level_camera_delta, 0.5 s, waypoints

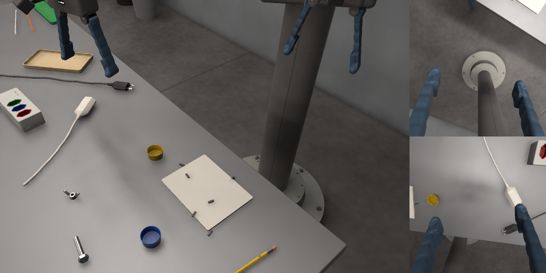R -260 383 655, 0 100 0, -85 0 53, 124. L 241 349 616, 0 100 0, -85 0 53, 124. Camera 596, 0 68 73, 100 0 0

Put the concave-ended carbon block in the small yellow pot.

R594544432496451499420 L584500487
